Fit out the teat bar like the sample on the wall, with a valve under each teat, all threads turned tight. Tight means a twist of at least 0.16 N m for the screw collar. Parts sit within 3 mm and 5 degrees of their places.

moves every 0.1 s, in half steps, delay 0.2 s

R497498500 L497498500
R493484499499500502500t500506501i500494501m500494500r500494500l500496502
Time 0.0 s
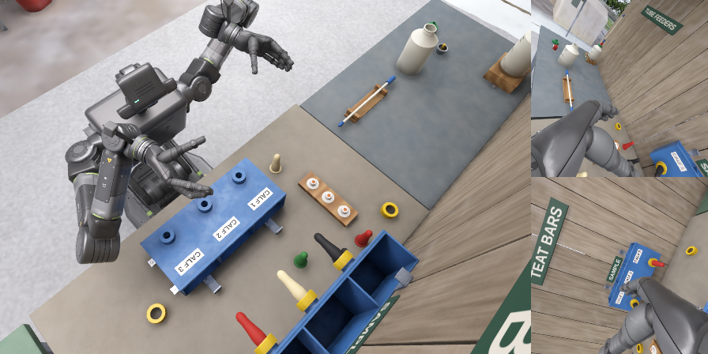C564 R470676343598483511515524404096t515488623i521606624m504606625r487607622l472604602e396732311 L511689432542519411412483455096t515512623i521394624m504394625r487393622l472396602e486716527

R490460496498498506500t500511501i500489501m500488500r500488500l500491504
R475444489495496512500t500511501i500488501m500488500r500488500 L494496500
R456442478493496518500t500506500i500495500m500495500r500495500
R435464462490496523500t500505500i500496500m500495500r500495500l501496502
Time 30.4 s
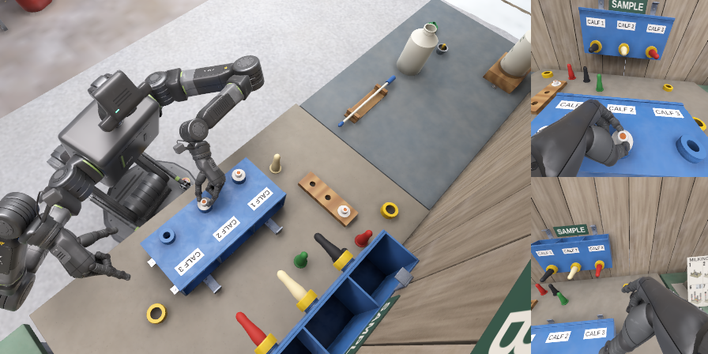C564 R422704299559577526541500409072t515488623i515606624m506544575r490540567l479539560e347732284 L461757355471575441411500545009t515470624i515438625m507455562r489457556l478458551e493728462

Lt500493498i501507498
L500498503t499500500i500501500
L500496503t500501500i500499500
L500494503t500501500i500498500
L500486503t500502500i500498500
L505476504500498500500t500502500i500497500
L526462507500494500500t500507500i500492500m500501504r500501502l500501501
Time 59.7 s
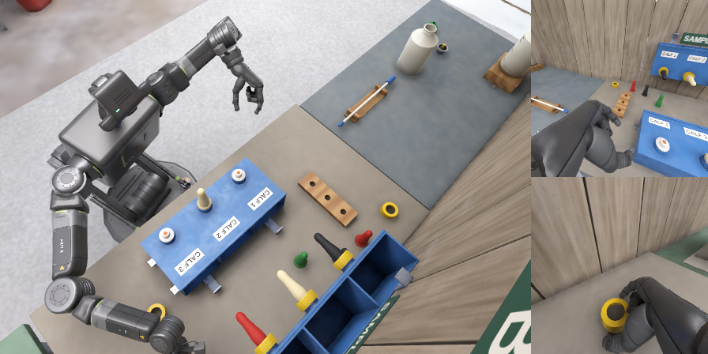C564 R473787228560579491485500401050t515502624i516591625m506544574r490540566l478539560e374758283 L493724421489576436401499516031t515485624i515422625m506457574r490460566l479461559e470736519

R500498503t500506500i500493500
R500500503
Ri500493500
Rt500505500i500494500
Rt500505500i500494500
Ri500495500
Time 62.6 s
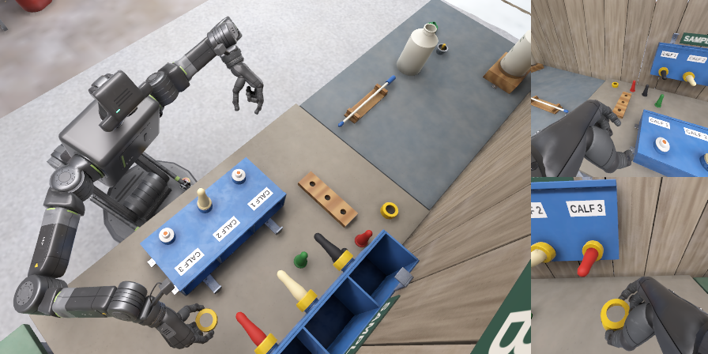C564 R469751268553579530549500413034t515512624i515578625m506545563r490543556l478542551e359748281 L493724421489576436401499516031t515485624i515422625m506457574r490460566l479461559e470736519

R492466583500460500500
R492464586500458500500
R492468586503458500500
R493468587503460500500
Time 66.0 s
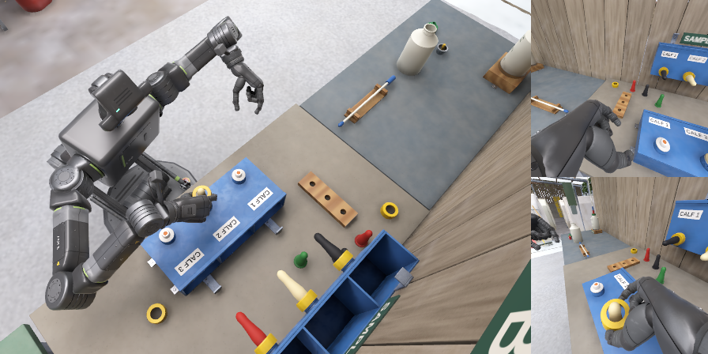C564 R461744353504579561600499495034t515512624i515578625m506545563r490543556l478542551e379747284 L493724421489576436401499516031t515485624i515422625m506457574r490460566l479461559e470736519

R497532500
R497526500
R498520499
R498514499500504500500
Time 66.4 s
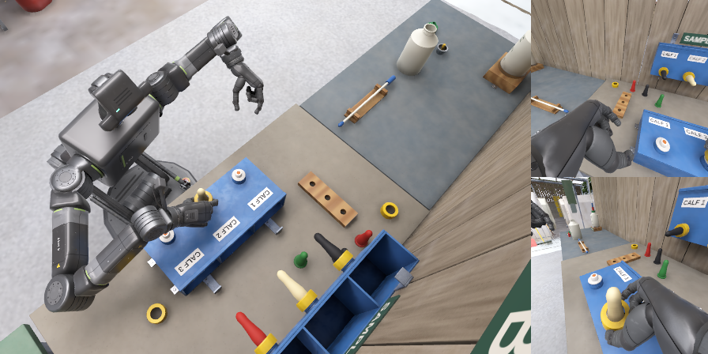C564 R461754353504579561600499495034t515512624i515578625m506545563r490543556l478542551e376752283 L493724421489576436401499516031t515485624i515422625m506457574r490460566l479461559e470736519

R496506499500516500500
R494502500500528500500e484484497
R494502500500536500500
R494500500500538500500
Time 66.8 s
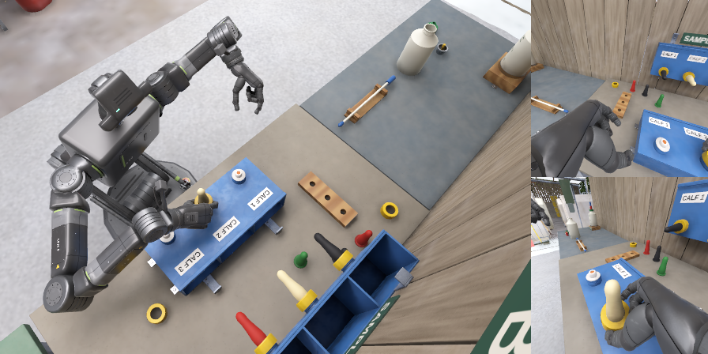C564 R460757353506579561600499491035t515512625i516578625m506545563r490543556l478542551e375753283 L493724421489576436401499516031t515485624i515422625m506457574r490460566l479461559e470736519

R493500502500538500500
R495502503500538500500
R495502503500538500500
R495500503500536500500
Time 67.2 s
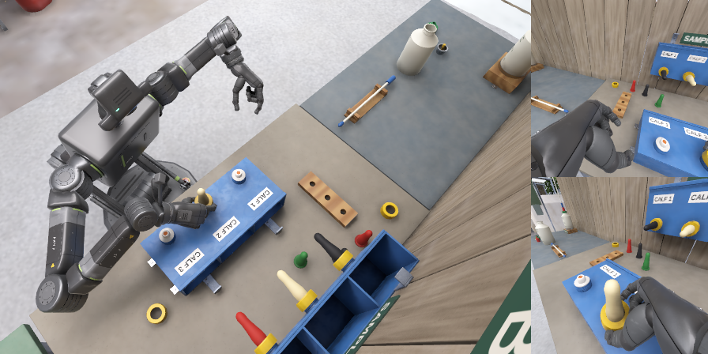C564 R460757353521579557594499467035t515512625i516578625m506545563r490543556l478542551e373749283 L493724421489576436401499516031t515485624i515422625m506457574r490460566l479461559e470736519

R496500502500524500500
hold
R499500502499502502500
hold
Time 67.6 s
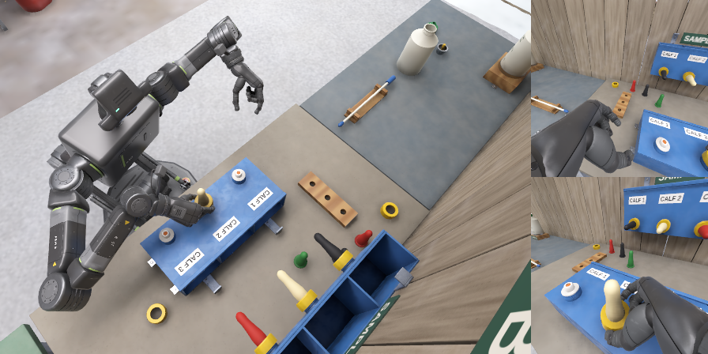C564 R460757353534579551584499446035t515512625i516578625m506545563r490543556l478542551e376747283 L493724421489576436401499516031t515485624i515422625m506457574r490460566l479461559e470736519

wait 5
Rt501513499i501488499
R497498500t500504500i500496500
Rt500499500i500501500
R499498502500498500500t500498500i500501500
R491500508500486500500t500498500i500502500
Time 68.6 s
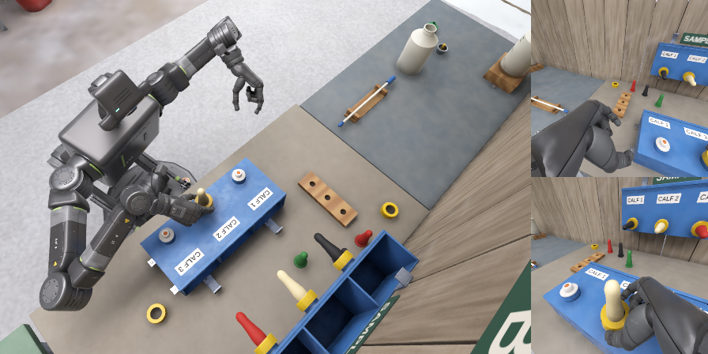C564 R460757353534579551584499446036t515511625i515579626m506545563r490543556l478542551e376747283 L493724421489576436401499516031t515485624i515422625m506457574r490460566l479461559e470736519

R481502510502472501500t500498500i500502500
R474502496502462501500t500495500i500506500m500499502r500499502l500499501
R474500478502460501500t500496500i500504500m500499506r500498504l500498504
R472500468500462500500r500497505l501497504
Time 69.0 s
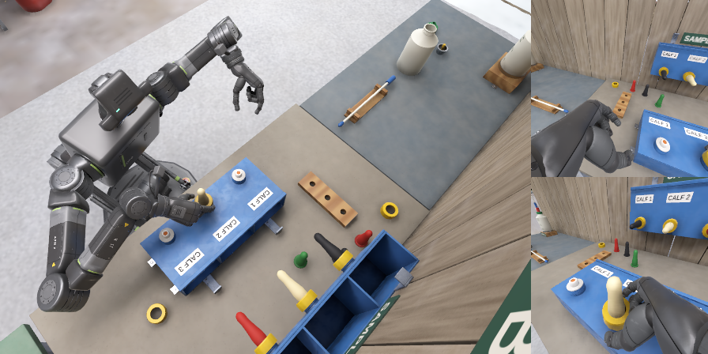C564 R458757354527579555590500456043t515508625i515588625m506545563r490543556l478542551e374748283 L493724421489576436401499516031t515485624i515422625m506457574r490460566l479461559e470736519

R471500467500462500500m500500506r500499506l501499505
R470500474500462500500i499495501m500500506e462508498
R477498477500464500500i500493501r500500504l500500503e479506500
R521498470500476500500i500491501m500500503e516506500
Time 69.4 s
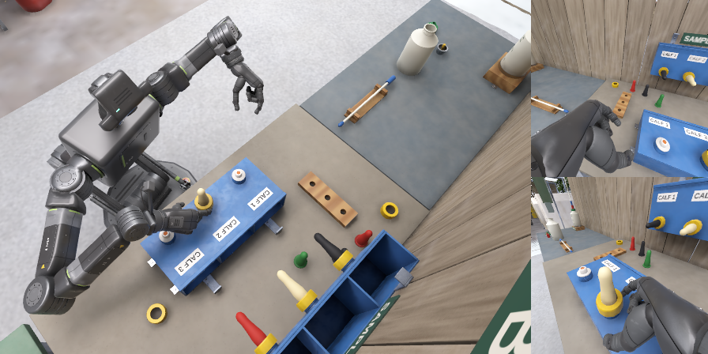C564 R453758349514579559597500478049t515505625i515594625m506544569r490540561l479539555e364751282 L493724421489576436401499516031t515485624i515422625m506457574r490460566l479461559e470736519

R568500464i501491501r500500502l500500502
R603500486i501497500
R602498514500500500500i500501500r500500501
R550498528i500503500
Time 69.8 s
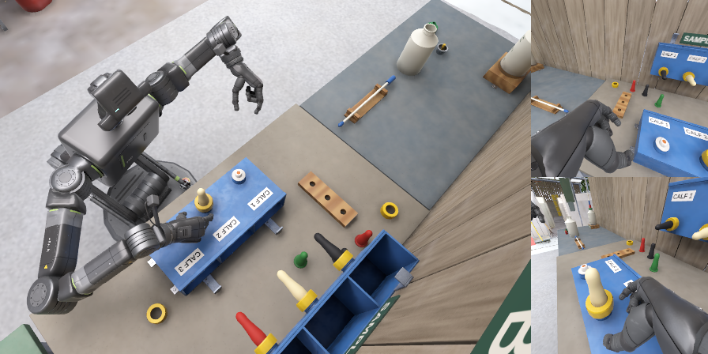C564 R459758342503579561600500495045t515505625i515586626m506544574r490540565l478539559e366752282 L493724421489576436401499516031t515485624i515422625m506457574r490460566l479461559e470736519

R494496522
R465498522t503503500
R464500532t505502500
R476500540t505502500
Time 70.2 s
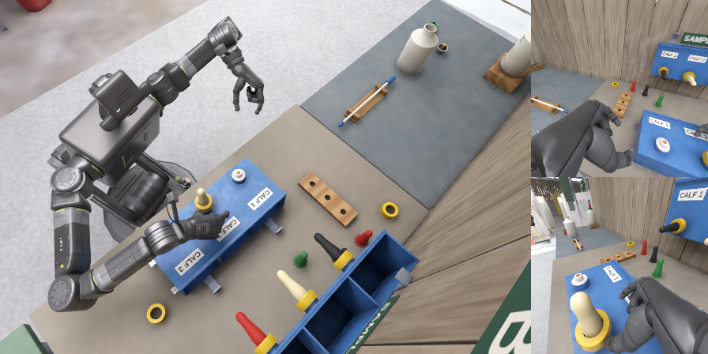C564 R467758345503579561600500495047t511504624i515588626m506544574r490540566l478539559e378753284 L493724421489576436401499517031t515485624i515422625m506457574r490460566l479461559e470736519

R482498542t506503501
R472498532t506505501
R457496516t505506501
R460498489
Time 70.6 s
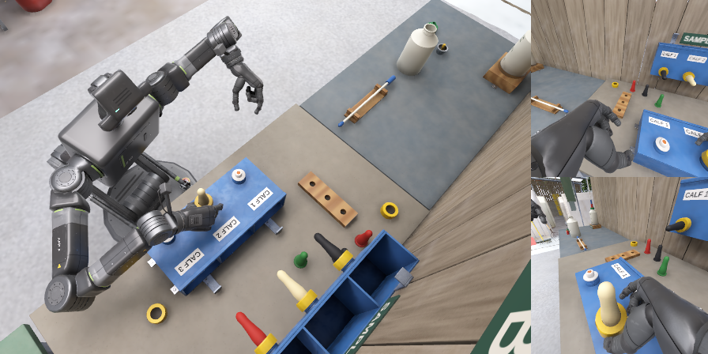C564 R462758352503579561600500495048t514503624i515588626m506544574r490540566l478539559e377752283 L493724421489576436401499516031t515485624i515422625m506457574r490460566l479461559e470736519

R471498472t498500500e460496494
R476500466t497498500i500497500
R471498469i500494500
R463498478i500493500
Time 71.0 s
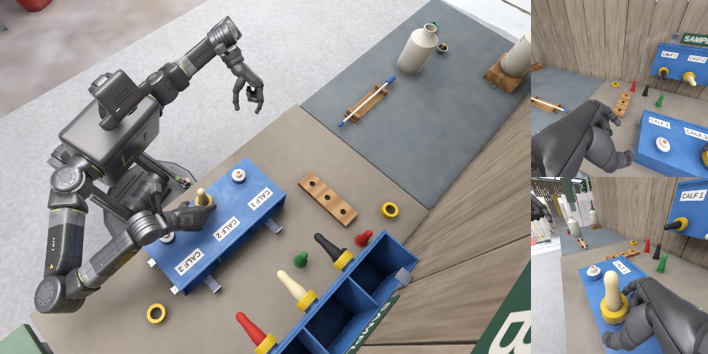C564 R456758350503579561600500495046t517507625i515593625m506544574r490540566l478539559e370752282 L493724421489576436401499516031t515485624i515422625m506457574r490460566l479461559e470736519

R465498485i501492500
R508500475i501492500
R563500467i502492501
R603500486i501498501
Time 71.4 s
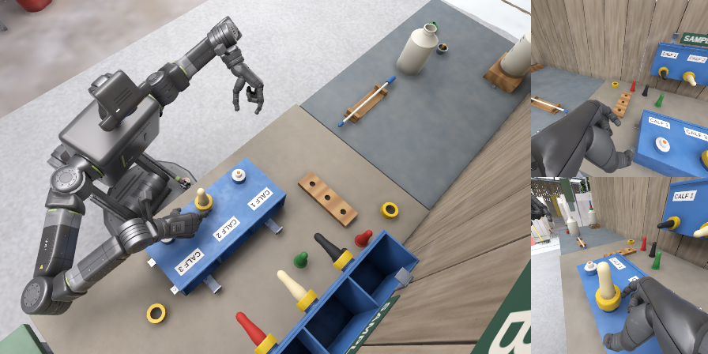C564 R451758345504579561600500494046t515505625i514590625m506544574r490540566l478539559e362752282 L493724421489576436401499517031t515485624i515422625m506457574r490460566l479461559e470736519

R603500516i500502501
R551498526i500503500
R494496522
R463498524e478492494
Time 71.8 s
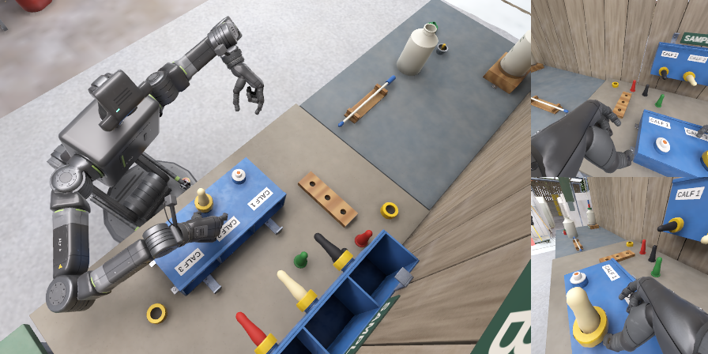C564 R469758344502579561600501495046t513504624i515587626m506544574r490540566l478539559e377753284 L493725421489576437401499516031t515485624i515422625m506457574r490460566l479461559e470736519

R462500531t505502500i500501500
R476500540t506502500
R482500542
R471498533t506505501
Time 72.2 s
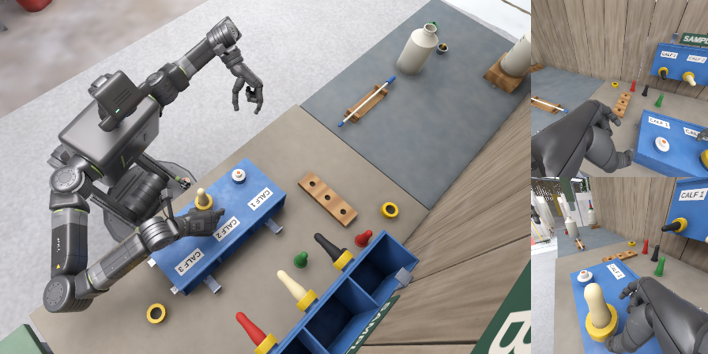C564 R464758348503579561600500495048t512503624i515588626m506544574r490540566l478539559e376752283 L493724421489576436401499516031t515485624i515422625m506457574r490460566l479461559e470736519

R457498516t506506501
R460498489t503504501
R471498472t499500500
R475498465t497498500
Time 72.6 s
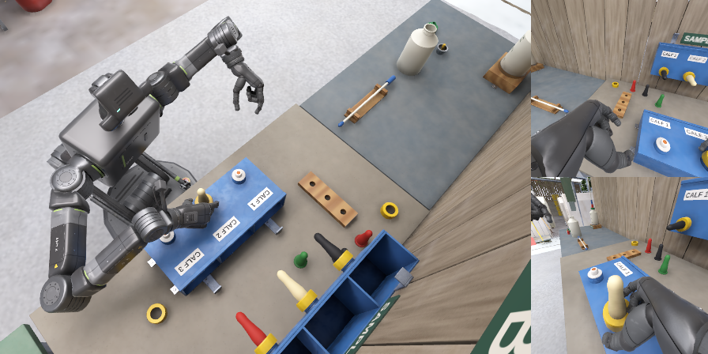C564 R458758354503579561600500495044t518507625i515589626m506544574r490540566l478539559e374752283 L493724421489576436401499516031t515485624i515422625m506457574r490460566l479461559e470736519

R471498469i499495500
R460498479i500493500
R465498485i500492500
R511500475i501491501
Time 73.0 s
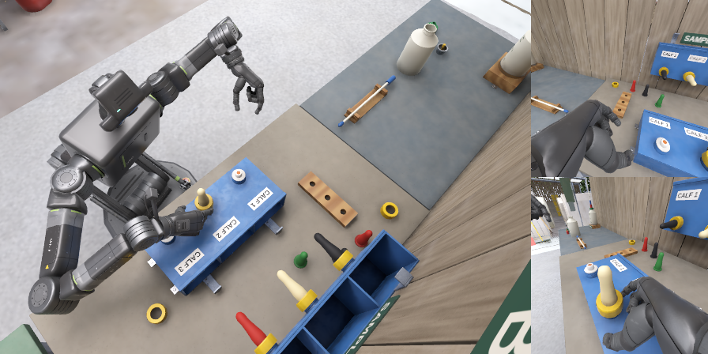C564 R454758347504579561600500494048t516506625i514593625m506544574r490540566l478539559e366753282 L493724421489576436401499516031t515485624i515422625m506457574r490460566l479461559e470736519

R566500467i502492501e553502503
R603500486i501498501e590500509
R602498514i500503500
R550498528
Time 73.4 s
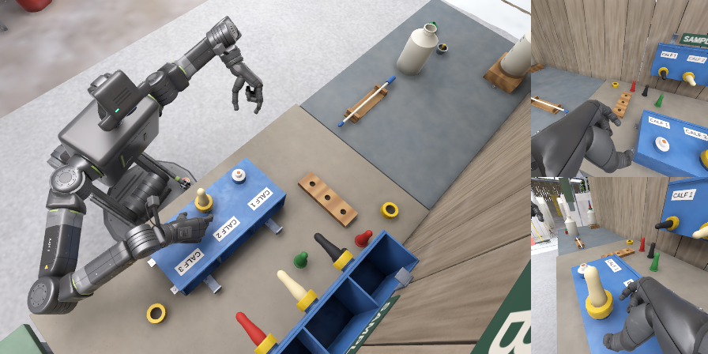C564 R459759342503579561600500495044t515505625i515584626m506544574r490540566l478539559e366753282 L493724421489576436401499516031t515485624i515422625m506457574r490460566l479461559e470736519

R494498522
R463498524t503503500
R464500532t504502500
R476500540
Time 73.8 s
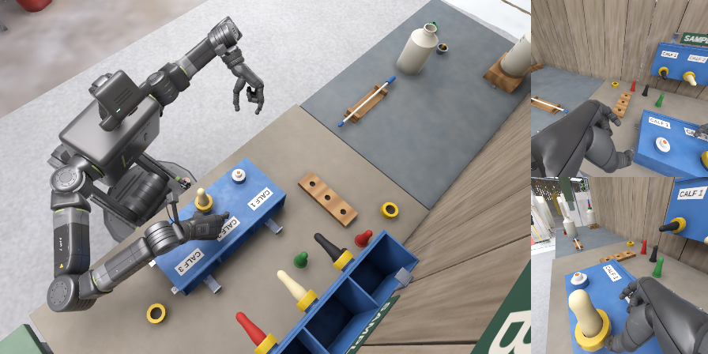C564 R467758345503579561600500495046t512504624i515588626m506544574r490540566l478539559e377753284 L493724421489576436401499517031t515485624i515422625m506457574r490460566l479461559e470736519

R482500542t505503500
R472498532
R459498517t505505501
R461498490t502503501
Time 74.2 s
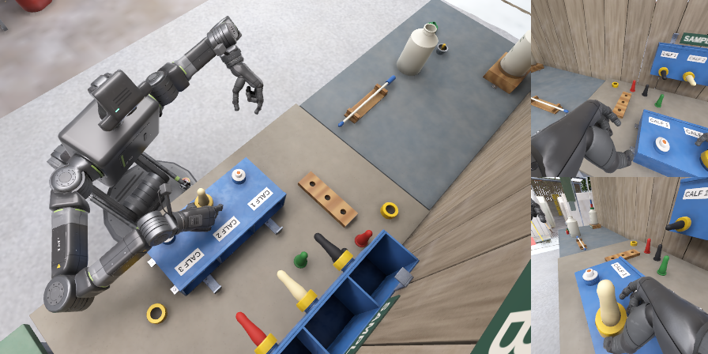C564 R462759352503579561600500495048t514503624i515588626m506544574r490540566l478539559e376753283 L493724421489576436401499516031t515485624i515422625m506457574r490460566l479461559e470736519

R471498472t499500500
R475498465t498499500
R469498468
R462498480t499499500i501494501
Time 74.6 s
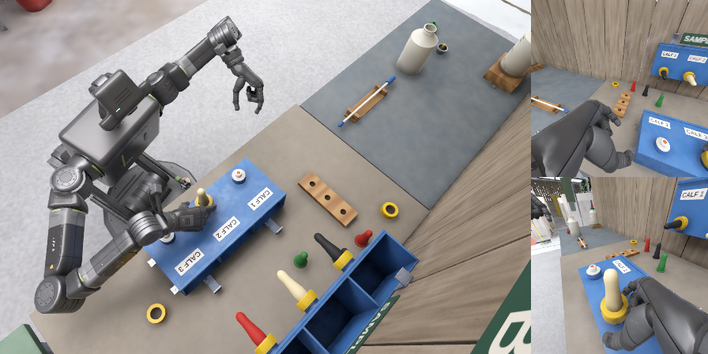C564 R456759350503579561600500495046t517507625i515593625m506544574r490540566l478539559e370753282 L493724421489576436401499516031t515485624i515422625m506457574r490460566l479461559e470736519

R465498485i501493501
R511498475i501491501e503498500
R566500467e550500504
R603500486i501497500
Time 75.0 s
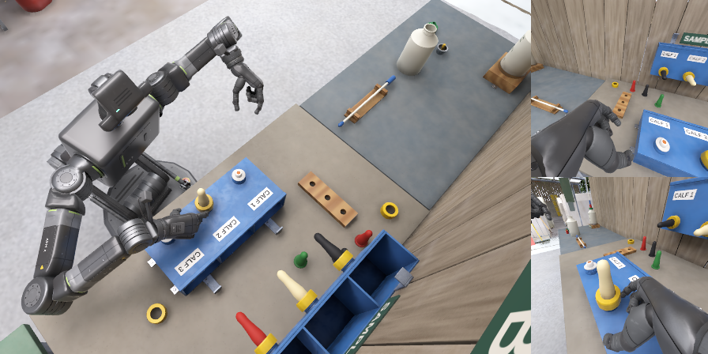C564 R451759345504579561600500494047t515505625i514591625m506544574r490540566l478539559e362753282 L493724421489576436401499517031t515485624i515422625m506457574r490460566l479461559e470736519

R602500514i500502500
R550500528i500503500
R496496523
R463498524
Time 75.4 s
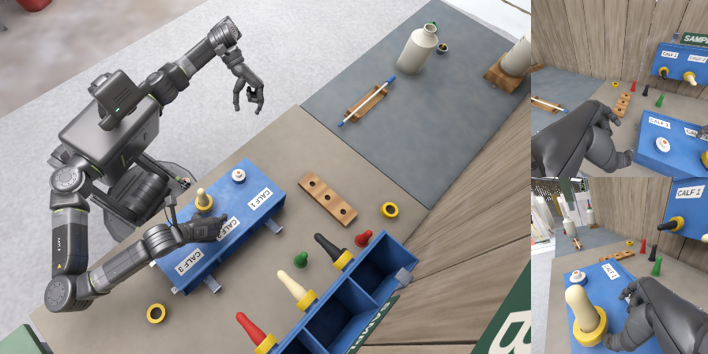C564 R469759344502579561600501495046t514504624i515586626m506544574r490540566l478539559e376753283 L493725421489576437401499516031t515485624i515422625m506457574r490460566l479461559e469736519

R464500532t504502500
R476500540t505502500
R486500541t506503501
R492498530t506504501
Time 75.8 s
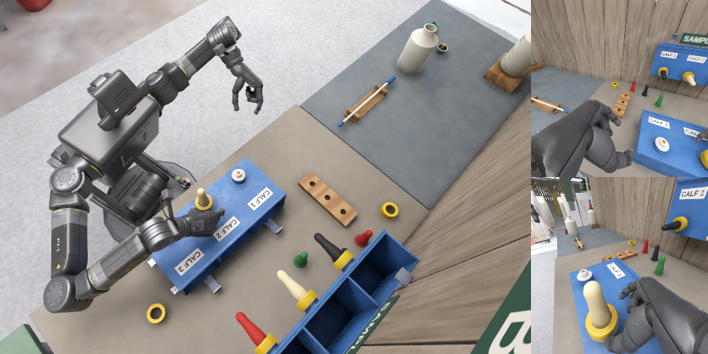C564 R464759348503579561600500495047t511503624i515587626m506544574r490540566l478539559e376753283 L493724421489576436401499516031t515485624i515422625m506457574r490460566l479461559e469736519

Rt506506501
Rt505507501
hold
Rt503508500
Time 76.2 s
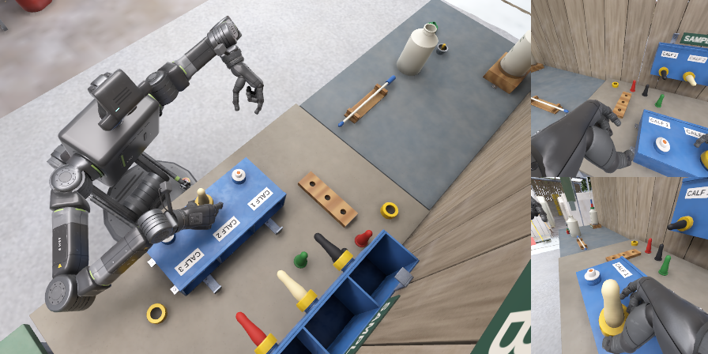C564 R463759353503579561600500495049t515502624i515587626m506544574r490540566l478539559e377753284 L493724421489576436401499516031t515485624i515422625m506457574r490460566l479461559e469736519

hold
R487496502t502508500
R468496504t502509500
R459496496
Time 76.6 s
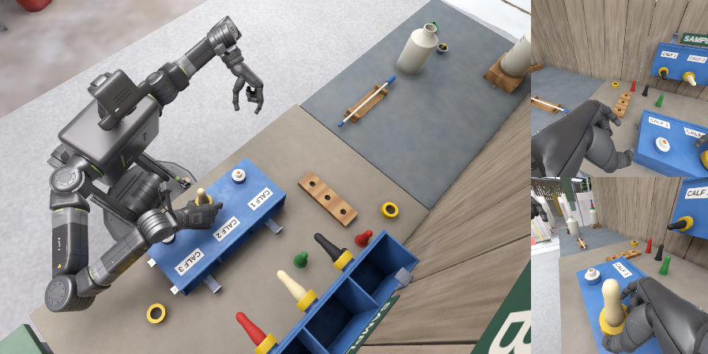C564 R462759353503579561600500495047t516503624i515587626m506544574r490540566l478539559e376753284 L493724421489576436401499516031t515485624i515422625m506457574r490460566l479461559e469736519

R467498480t499500500
R475500468t498496500
R474500466t498495500i500496500
R464498474t498496500i500495500
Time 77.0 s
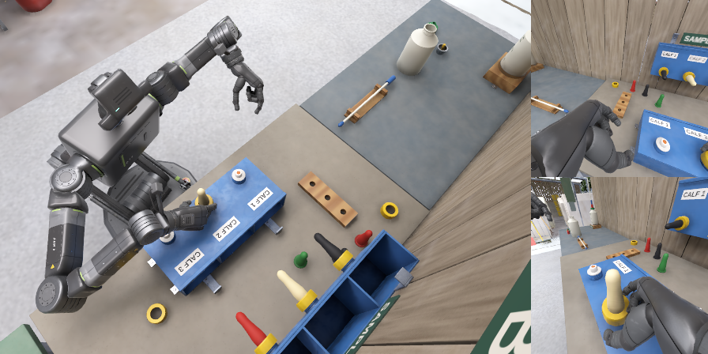C564 R457759351503579561600500495043t517510624i515592625m506544574r490540566l478539559e371753283 L493724421489576436401499516031t515485624i515422625m506457574r490460566l479461559e469736519

R458498484i500493500
R485500481i500491500e476496497
R539500468i502490501
R587498473
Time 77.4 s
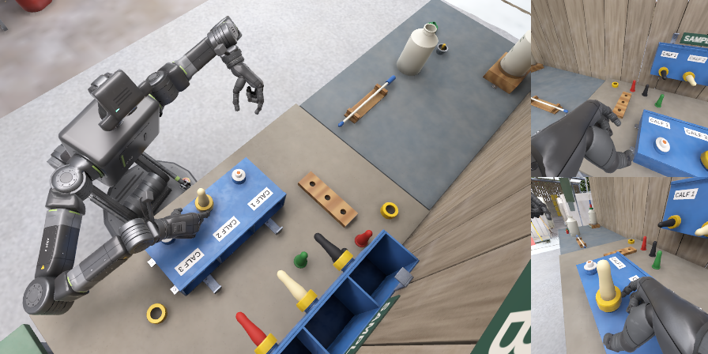C564 R451759346504579561600500494047t515506624i514593625m506544574r490540566l478539559e362753282 L493724421489576436401499517031t515485624i515422625m506457574r490460566l479461559e469736519

R609498502i500501500
R580500524i500503500
R520498526i499504500
R474496520i500502500
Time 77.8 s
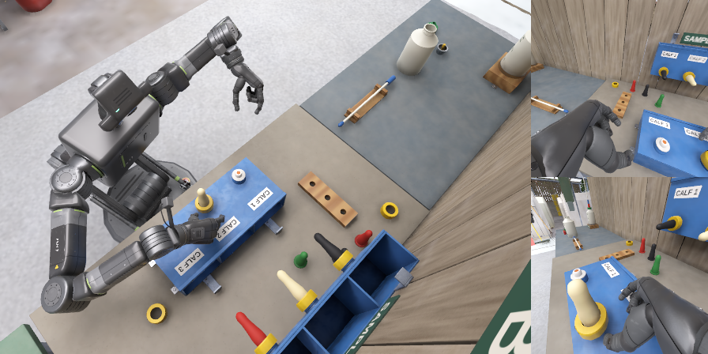C564 R468760343503579561600500495044t515505624i515585625m506544574r490540566l478539559e374754283 L493724421489576437401499516031t515485624i515422625m506457574r490460566l479461559e470736519

R461498527t504503501
R470500538t505502501
R480500544t506502501e500492500
R477500538
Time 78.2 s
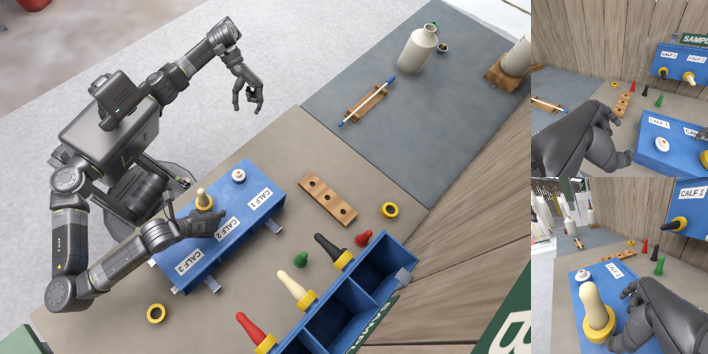C564 R464759347503579561600500495047t512504624i515588625m506544574r490540566l478539559e376753283 L493724421489576436401499517031t515485624i515422625m506457574r490460566l479461559e470736519

R462498525t506506500
R458498503
R467498480t499501500
R476500466t497498500
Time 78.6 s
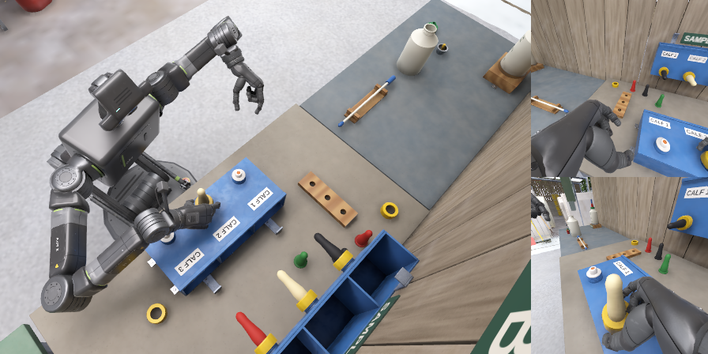C564 R459760354503579561600500495044t518506625i515588625m506544574r490540566l478539559e374752283 L493724421489576436401499516031t515485624i515422625m506457574r490460566l479461559e470736519

R473500464
R464498474i500494501
R458498484i500493501
R486498483
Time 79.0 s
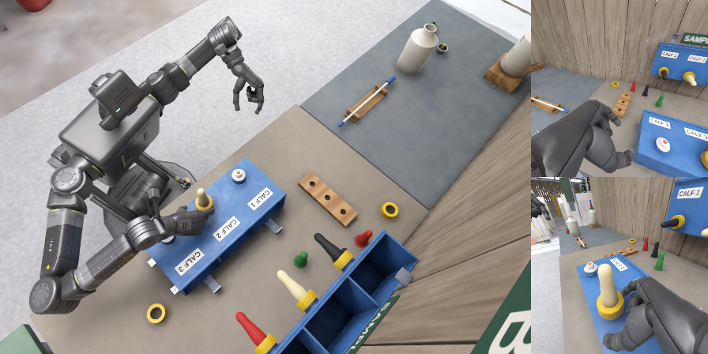C564 R454760348504579561600500494048t515506625i515593625m506544574r490540566l478539559e367753282 L493724421489576436401499516031t515485624i515422625m506457574r490460566l479461559e470736519

R540500469i501491501
R586500474i501493500e577502506
R608502501i501500500e603498513
R580498524i500503500
